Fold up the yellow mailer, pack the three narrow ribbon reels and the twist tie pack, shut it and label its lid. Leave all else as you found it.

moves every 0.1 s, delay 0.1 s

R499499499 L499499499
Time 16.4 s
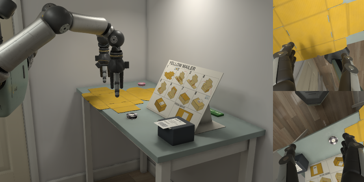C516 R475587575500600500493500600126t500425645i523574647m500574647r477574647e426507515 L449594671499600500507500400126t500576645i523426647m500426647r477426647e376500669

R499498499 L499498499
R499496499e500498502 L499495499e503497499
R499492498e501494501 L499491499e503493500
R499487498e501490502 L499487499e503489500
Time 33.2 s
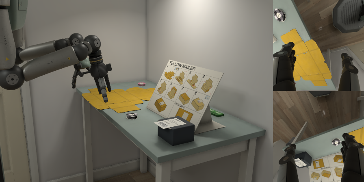C516 R463590571520598503485500599126t500425645i523574647m500574647r477574647e379559516 L432591633521598503402521502126t500576645i523426647m500426647r477426647e334557639

B525558561
B525556560
B523553556
B520546549
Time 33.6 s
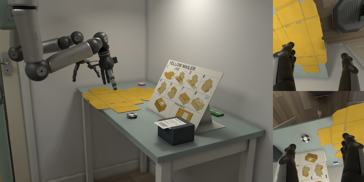C516 R465590619519598507467500594126t500425645i523574647m500574647r477574647e392559549 L423591675520598507403521485126t500576645i523426647m500426647r477426647e325557664

B517538540
B513527530
B508517519
hold
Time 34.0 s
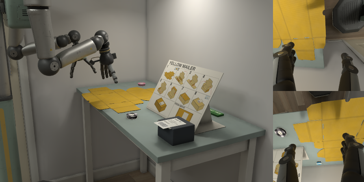C516 R461590649519598508457500590126t500425645i523574647m500574647r477574647e397559574 L414591700519598509406521474126t500576645i523426647m500426647r477426647e317557679

hold
hold
hold
hold
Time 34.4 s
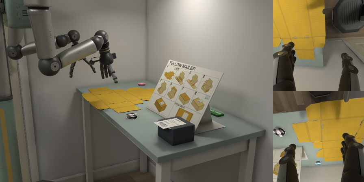C516 R461590648519598509457500590126t500425645i523574647m500574647r477574647e398559576 L414591699519598509406521474126t500576645i523426647m500426647r477426647e316557680

hold
hold
hold
hold
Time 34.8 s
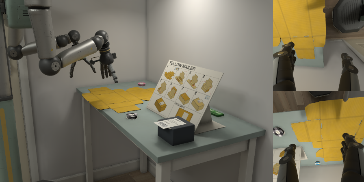C516 R461590649519598509457500590126t500425645i523574647m500574647r477574647e398559576 L413591700519598509406521474126t500576645i523426647m500426647r477426647e316557680

hold
Li500499500r500499500
Li500494497r500494497
Li500484492r500484492
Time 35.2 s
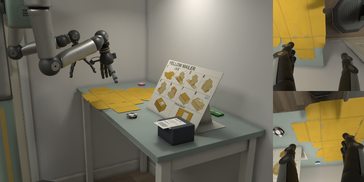C516 R461590649519598509457500590126t500425645i523574647m500574647r477574647e398559576 L413591700519598509406521474126t500576645i523424646m500426647r477424646e316557680

Li500480488r500480488
Li500482489r500482489
Li500487491r500487491
Li500492494r500492494
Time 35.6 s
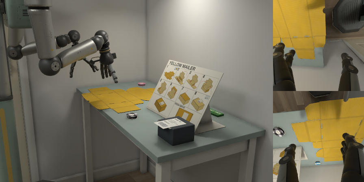C516 R461590649519598509457500590126t500425645i523574647m500574647r477574647e398559576 L413591700519598509406521474126t500576645i523405635m500426647r477405635e316557680

Li500494495r500494495
hold
R501503504500500501500 L500500499t500497500i500498498m500503500r500498498
R505513517498500504500 L500503497500499500500t500496502i500501500m500507503r500501500
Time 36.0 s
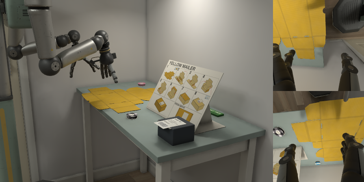C516 R461591649518598509457500590126t500425645i523574647m500574647r477574647e398559576 L413591700519598509406521474126t500576645i523398629m500426647r477398629e316557680

R509523529497500506500 L501505496t500500499i500499500m500501500r500499500
R512528535497500507500 L502507496500499499500t500498499m500502499
R511528535497500507500 L502506496500499499500t500497499m500502498
R510526534497500506500 L501506495500498500500t500496500m500503499
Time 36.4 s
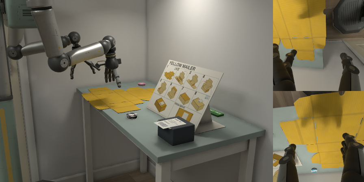C516 R466601662509599505457500590126t500425645i523574647m500574647r477574647e405557587 L414593698519598509406521472124t500572645i523397629m500431647r477397629e316557680

R509526530497500506500 L500506494500498500500t500495500m500504500
R507526523498500505500 L500506495t500496500m500505500
R504524515499500503500 L501506495500499499500t500496500m500505500
R502523507 L502506494500498499500t500497500m500505500
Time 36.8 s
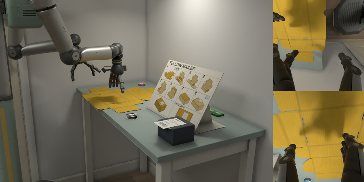C516 R470614674500600500457500590126t500425645i523574647m500574647r477574647e417550601 L415597696520598510407522470112t500567645i523397629m500437647r477397629e315556681

R501521501 L501506494t500497500m500505500
R500512498 L501505495500499499500t500497500m500504500
L501506495500499499500t500495500m500505500
L501506494500499500500t500497500m500504500
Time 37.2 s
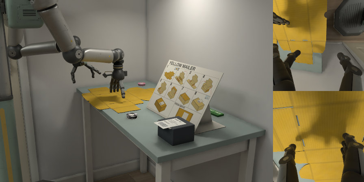C516 R470620675500600500457500590126t500425645i523574647m500574647r477574647e419549602 L416599695520597510408522468104t500564645i523397629m500441647r477397629e315556681

L502506495500498500500t500495499m500505500
R499499499 L502506496t500497499m500504500
L502506495500499499500t500495500m500505500
L501506494500499499500t500493500m500505500
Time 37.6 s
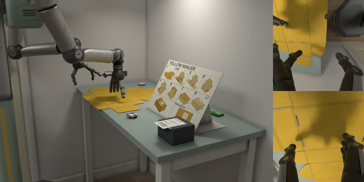C516 R470620675500600500457500590126t500425645i523574647m500574647r477574647e419549602 L417602693520597510409522466094t500559645i523397629m500447646r477397629e315556682

L501506495t500495500m500505500
L501506496500498500500t500493500m500505500
L502506495t500496500m500505500
L502506495500499499500t500494500m500505500
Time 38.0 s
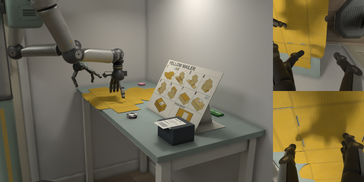C516 R470620675500600500457500590126t500425645i523574647m500574647r477574647e419549602 L418606691520597510410523464081t500552645i523397629m500453646r477397629e316556682

L501506495500499499500t500492497m500505497
L500506494500498500500t500498500i500501501m500507500r500501501
L501506495500498500500t500503500m500501499
L502506495t500501501m500502496
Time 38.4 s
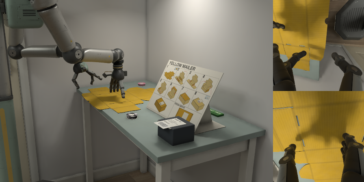C516 R470620675500600500457500590126t500425645i523574647m500574647r477574647e419549602 L418609689521597510411523462071t500548644i523398629m500459645r477398629e316557683

L502506495500499499500t500496499m500503493
L501506495500498499500t500491494m500503493
L501506495t500489489i500499500m500504493r500499500
L501506495500499499500t500489487m500504494
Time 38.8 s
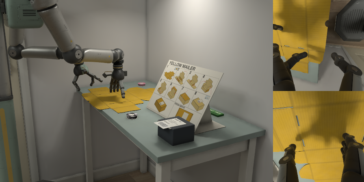C516 R470620675500600500457500590126t500425645i523574647m500574647r477574647e419549602 L419611687521597511412524460063t500543642i523398629m500463638r477398629e317557682

L502506495500499499500t500495492m500504493
L501506495500498500500t500495493m500504495
L501505495t500494499m500504499
L501503497t500495504i500501501m500512497r500501501
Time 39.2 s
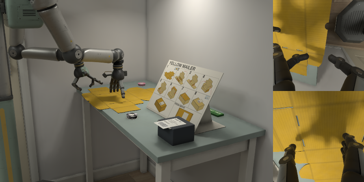C516 R470620675500600500457500590126t500425645i523574647m500574647r477574647e419549602 L420614686521597511412524458047t500533630i523399630m500468631r477399630e318557682

Lt500505504i500499499m500501499r500499499
Lt500503498
Lt500500496i500498498m500495501r500498498
L499499499t500498497
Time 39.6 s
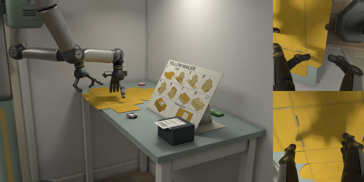C516 R470620675500600500457500590126t500425645i523574647m500574647r477574647e419549602 L420615685521597511413524458044t500534631i523399631m500471630r477399631e318557682

Li500497497r500497497
R499498499
hold
hold
R499509500 L497506500503500494500
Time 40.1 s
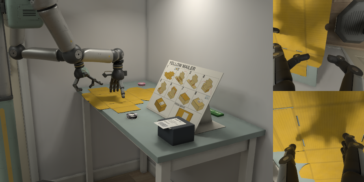C516 R470620675500600500457500590126t500425645i523574647m500574647r477574647e419549602 L420615685521597511413524458044t500532629i523399631m500470631r477399631e318557682

R498518502 L495513500506500488500
R498518501 L494517499506500487500
R499513500 L495517499505500490500
R500510499 L498519499503501494500
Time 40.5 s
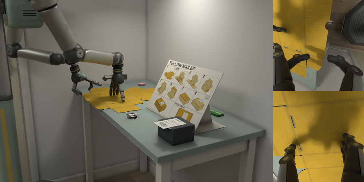C516 R469626676500600500457500590126t500425645i523574647m500574647r477574647e420548603 L419620686535592517417539460044t500532629i523399631m500470631r477399631e311555686

R500509498 L500521499502501497500
R501507493 L501523500
R503507488 L502520501
R504507484 L502512500
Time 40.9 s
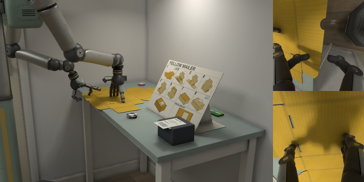C516 R470627675501600501457500590126t500424645i523575646m500575646r477575646e421548603 L419630686539590519419544461044t500532629i523399631m500470631r477399631e310555684

R503507482 L501504499
R502507485i500497501m500498501 L499501499500500500500
Ri500496502m500497501r500498501 L499501499m500500501
hold
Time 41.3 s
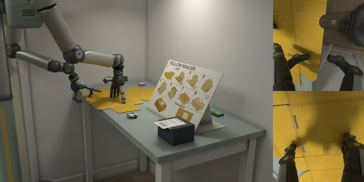C516 R471627672501600500457500590126t500426645i523576645m500576646r477576646e420549600 L420632686540590519419544461044t500532629i523399631m500469630r477399631e311555684

Rt500498499i500495502m500496501r500497501 Lm500501501
Rm500496502 L500500499
R499509493t500497499i500494502m500496502 L501497500
R500511492m500496502r500497501 L503495502m500501502
R501511489i500494502 L503495502m500501501
R503511486r500497501
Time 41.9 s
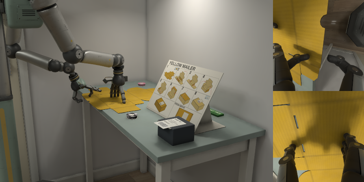C516 R471628672501600500457500590126t500425645i523576646m500575646r477575646e420549600 L420630687540590519419544461044t500532629i523399631m500470631r477399631e311555684

R504511484i500493503m500496502 Lm500500499
R503511484m500495502r500496502
R502510487
R500511490i500492503
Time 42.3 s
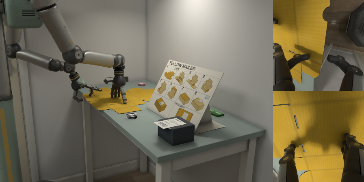C516 R472628669501600501457500590126t500423645i523576646m500576646r477575646e420550598 L420630687540590519419544461043t500532629i523399631m500470631r477399631e311555684

R498511494m500494502
R497510497i500491503m500494502
R497510497t500501501m500494502
Rt500502501
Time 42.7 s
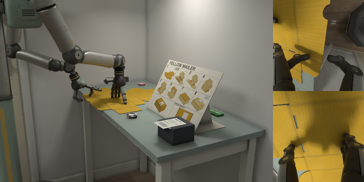C516 R472628669501600501457499590126t500421644i523574646m500574647r477573647e420550598 L420630687540590519419544461043t500532629i523399631m500470631r477399631e311555684

Rt500504502i500493503
hold
Rt500505502m500496501r500499500
Rt500506502m500497501
Ri500494502r500499500
Rt500507503r500500501 L501500500
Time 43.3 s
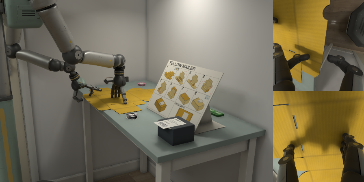C516 R472628669500600502457499590126t500421643i523574647m500573647r477573647e420550598 L420630687540590519419544461043t500532629i523399631m500470631r477399631e311555684

Rr500500501
Rt500508503r500500501
Rt500508504r500500499
Rt500509504m500497502
